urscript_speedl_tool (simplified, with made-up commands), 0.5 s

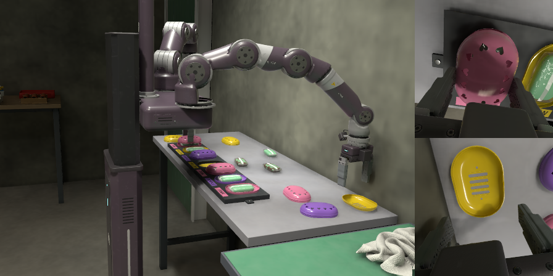R 500 441 1285, 0 100 0, -90 0 -43, 94. L -83 464 1936, 0 100 0, 33 0 -95, 77. Base. Camera 520, 1 23 97, 100 -3 0

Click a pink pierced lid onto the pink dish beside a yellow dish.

right: speedl(in_tool([0.000, 0.000, 0.000, 0.00, 0.00, 0.00]), a=5)
right: rq_move(0)
left: speedl(in_tool([-0.005, 0.002, 0.010, 0.00, 0.00, 0.00]), a=5)
left: rq_move(73)
set_base([0.000, 0.000, 0.000])
